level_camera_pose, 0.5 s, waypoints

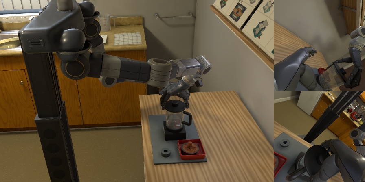R 154 752 1144, -1 100 0, -100 -1 1, 96, tips 15 -11 123, 21 103 124, 4 101 125, -13 98 121, -27 96 107. L 169 777 1302, -8 0 -100, -100 0 8, 96, tips 15 25 116, 21 -119 116, 4 -119 117, -13 -120 114, -28 -116 93. Base. Camera 929, -2 50 87, 100 4 0
R538688536499600500400499501096t500500500i500500500m500500500r500500500l500500500 L542694576492500400400500508096t500500500i500500500m500500500r500500500l500500500 B500500500

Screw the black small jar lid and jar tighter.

R538688536500600500409500542083t501538504i500482505m500488501r500498501l500503498
